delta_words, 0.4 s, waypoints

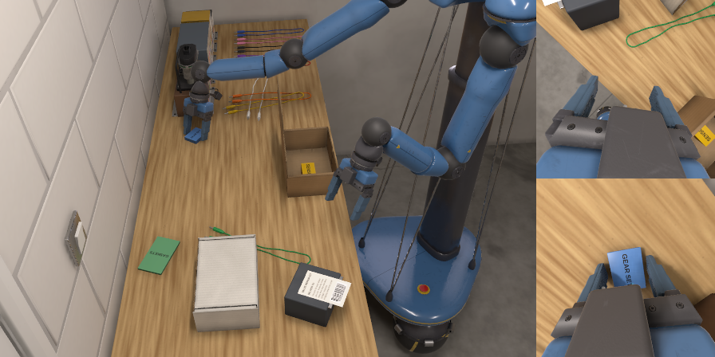R -313 1179 1570, -19 93 -30, -85 0 53, 66. L 151 1061 1066, -37 88 -29, -61 0 79, 88. Base. Camera 2056, -3 67 74, 100 5 0

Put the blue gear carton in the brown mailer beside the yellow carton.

R right 0 tipaway 0 close 4 L right 0 B500500500
